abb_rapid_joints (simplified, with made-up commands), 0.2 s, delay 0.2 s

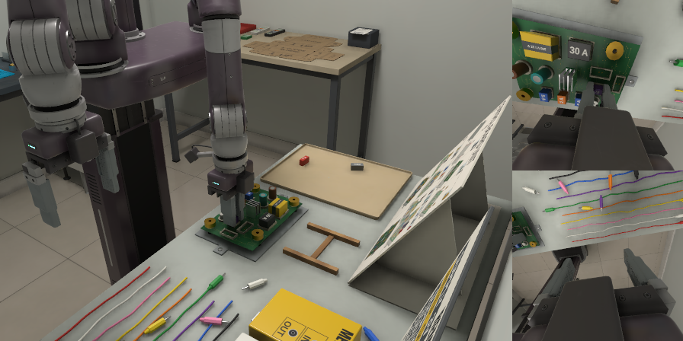R joints 45 15 31 106 0 28 -45, 299 -428 243, 0 1 -100, 0 -100 -1, 94. L joints -48 59 27 78 0 17 48, 334 -119 40, 0 0 -100, 0 -100 0, 17. Torso joints 828. Base. Camera 833 -740 606, -50 71 -50, 82 57 -2
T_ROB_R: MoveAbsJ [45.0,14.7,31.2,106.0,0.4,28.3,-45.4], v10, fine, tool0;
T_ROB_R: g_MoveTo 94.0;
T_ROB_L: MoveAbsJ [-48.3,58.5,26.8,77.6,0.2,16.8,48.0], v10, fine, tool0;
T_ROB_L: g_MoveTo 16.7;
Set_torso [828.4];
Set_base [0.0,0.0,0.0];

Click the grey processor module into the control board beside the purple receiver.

T_ROB_L: MoveAbsJ [-48.3,57.0,26.8,78.7,0.1,17.2,48.0], v40, fine, tool0;
T_ROB_L: g_MoveTo 31.7;
Set_base [-0.1,0.0,0.0];
